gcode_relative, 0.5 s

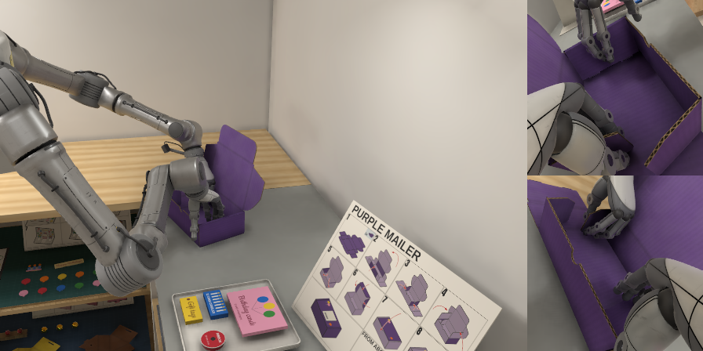R 542 -88 51, -6 -5 -100, 81 59 -7, 102, tips 9 -8 134, 25 110 135, 7 110 136, -12 112 131. L 613 109 17, -13 7 -99, -17 98 9, 0, tips 17 -39 134, 25 -53 134, 6 -54 133, -11 -57 130. Base. Camera 4 -1250 817, 49 76 -43, 85 -52 3

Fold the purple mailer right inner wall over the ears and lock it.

T1 G91 G1 X9.3 Y-18.7 Z-0.6 A0.2 B-0.2 C17.8 S102.4
